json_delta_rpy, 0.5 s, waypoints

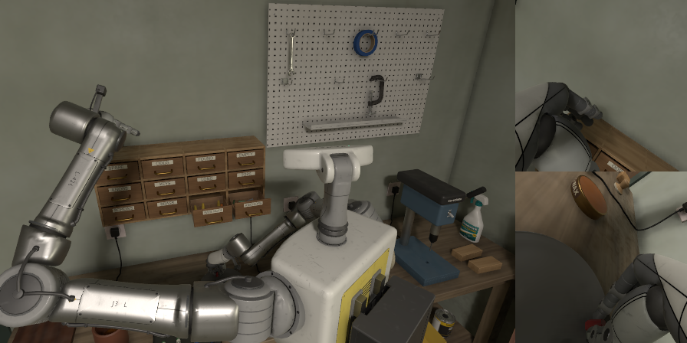R 699 -158 915, 24 -25 -94, 72 69 0, 0, tips 17 39 134, 18 63 136, 7 47 71, -11 45 62. L 652 187 1679, 22 -88 -43, -97 -21 -8, 104, tips 9 10 133, 25 -112 135, 6 -113 135, -11 -113 131. Camera -253 567 1916, 64 -66 -39, -72 -69 0

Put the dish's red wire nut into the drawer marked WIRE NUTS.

{"right": {"position": {"x": -11.1, "y": 6.4, "z": 31.5}, "rotation": {"roll": 0.0, "pitch": 0.1, "yaw": -0.1}, "thumb": {"thumb_x": 0.8, "thumb_y": 9.2, "thumb_z": -2.8}, "index": {"index_x": 1.3, "index_y": -9.6, "index_z": -3.0}, "middle": {"middle_x": 0.0, "middle_y": 0.5, "middle_z": -2.0}, "ring": {"ring_x": 0.0, "ring_y": 0.4, "ring_z": -1.0}}, "left": {"position": {"x": -0.3, "y": 0.2, "z": 0.2}, "rotation": {"roll": 0.0, "pitch": -0.1, "yaw": 0.0}}}
